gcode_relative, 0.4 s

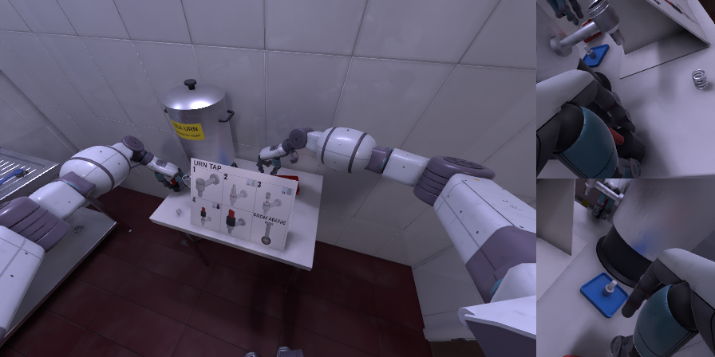R 753 -83 103, 4 9 -100, 44 89 10, 15, tips 21 33 153, 23 83 155, 9 54 93. L 773 376 37, 0 1 -100, 6 100 1, 32, tips 21 -31 153, 34 -84 154, 9 -84 154. Base. Camera 141 -10 721, 67 -8 -74, -12 -99 0

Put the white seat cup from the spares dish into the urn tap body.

T1 G91 G1 X16.5 Y82.6 Z7.9 A0.3 B0.0 C13.4 S15.3
T2 G91 G1 X0.0 Y0.0 Z0.0 A0.0 B0.0 C0.0 S17.0
